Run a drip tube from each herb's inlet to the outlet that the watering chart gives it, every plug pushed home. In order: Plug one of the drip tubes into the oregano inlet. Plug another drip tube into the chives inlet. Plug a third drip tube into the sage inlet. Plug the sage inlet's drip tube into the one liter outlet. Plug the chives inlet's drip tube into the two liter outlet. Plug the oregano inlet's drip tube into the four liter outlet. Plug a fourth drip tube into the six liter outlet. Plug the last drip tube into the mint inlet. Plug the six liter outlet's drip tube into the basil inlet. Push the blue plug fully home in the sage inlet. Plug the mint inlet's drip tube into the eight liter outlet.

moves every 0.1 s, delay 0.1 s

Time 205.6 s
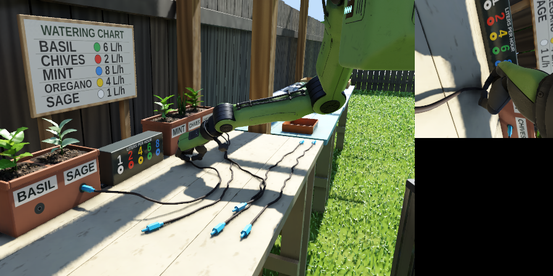C516 R490593505500581558400499501000t518539606i519556607m507543572r490540564e584533471

R500500500t500492500i499508500
R500499500t500489501i499511499
R500499501t500495500i499505500
R499499502t499495500i499505500
R496500505501499501500t500497499
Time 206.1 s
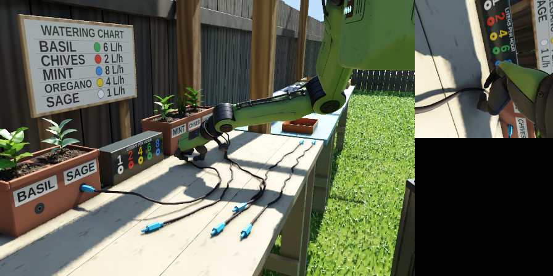C516 R490593505500581558400499501006t518532607i518562608m507543574r490540566e584533471

R492502511502498501500
R489504514503498501500
R491506512
R494506508501499500500t500501500i500499500
R497506505t500503499i501496498m500500499r500500498
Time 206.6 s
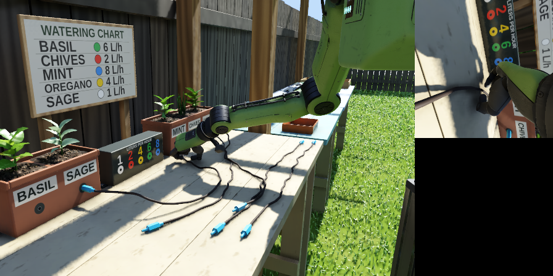C516 R486594510497579561400497499011t518529606i517566608m507543574r490540566e580534471

R499504502t500501500i500499500m499500500r500500499
Rt500502500i500498499m500500499
Rt501504499i500496499m500500497r500500497
Rt502505499i501495499
Rt502505499m500500497r500500497
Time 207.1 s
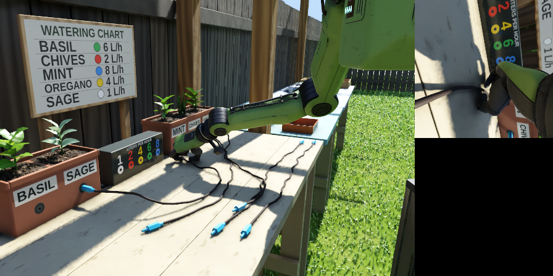C516 R485596512497579561400497498006t517531605i518562606m506543572r490540564e579534470

Rt501504499i501496499m500500497r500500497
R503502498m500500497
R504502495499501499500t500503500i500497500m500500497r500501497
R507501492498501499500i500497500m500500497r500501497
R509501488497502499500t500502500m500500497
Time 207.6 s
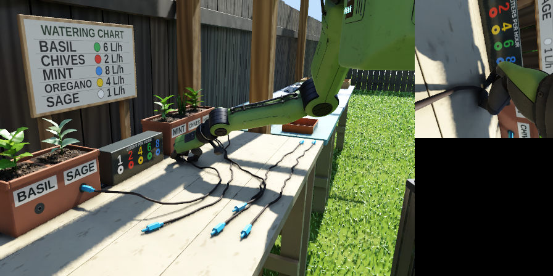C516 R486596511497579561400498499000t518538604i519557605m506543567r490541559e580534470

R512502484497502498500t500503500i500497500r500501498
R514502481496502498500i501497499m500501498
R515502480496502498500t501503499i501496499r500501499
R515502480496503498500t501503499m500501499r500501499
R514502481496503498500
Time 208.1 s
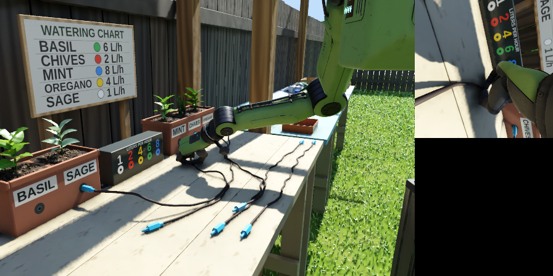C516 R491596502501583556400499502000t518539605i519556606m506544563r490542556e585534470

R513503482496503498500i500496499
R511503486497502498500t500504499
R509502489
R506503494499501499500t500501499i500499499m500500501r500499502
Rt499493501i499506501m500499506r500499505
